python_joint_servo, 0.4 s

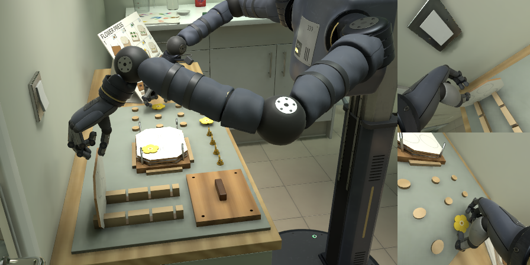R joints 72 73 -94 102 76 -33 7, 524 -335 27, 0 0 -100, 88 47 0, 34, tips 15 13 109, 15 81 110, 6 43 74, -10 40 66, -21 39 59. L joints 72 36 -56 76 51 -76 30, 701 251 182, 0 0 -100, -100 2 0, 14, tips 15 -33 124, 24 -62 125, 6 -61 125, -10 -40 66, -21 -39 60. Torso joints 707. Base. Camera 594 1087 635, -13 -88 -46, -99 17 -3
right.servo_j([1.260, 1.269, -1.648, 1.789, 1.322, -0.582, 0.115])
right.gripper.move(0.034)
right.move_thumb(0.015, 0.013, 0.109)
right.move_index(0.015, 0.081, 0.110)
right.move_middle(0.006, 0.043, 0.074)
right.move_ring(-0.010, 0.040, 0.066)
right.move_little(-0.021, 0.039, 0.059)
left.servo_j([1.250, 0.636, -0.979, 1.323, 0.886, -1.318, 0.528])
left.gripper.move(0.014)
left.move_thumb(0.015, -0.033, 0.124)
left.move_index(0.024, -0.062, 0.125)
left.move_middle(0.006, -0.061, 0.125)
left.move_ring(-0.010, -0.040, 0.066)
left.move_little(-0.021, -0.039, 0.060)
torso.move(0.707)
base.move(0.000, 0.000, 0.000)

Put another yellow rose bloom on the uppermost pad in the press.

right.servo_j([1.235, 1.256, -1.654, 1.769, 1.306, -0.554, 0.120])
right.move_thumb(0.015, 0.014, 0.110)
right.move_index(0.015, 0.080, 0.111)
left.servo_j([1.251, 0.635, -0.979, 1.322, 0.887, -1.319, 0.527])
left.move_index(0.024, -0.062, 0.126)
left.move_little(-0.021, -0.039, 0.059)
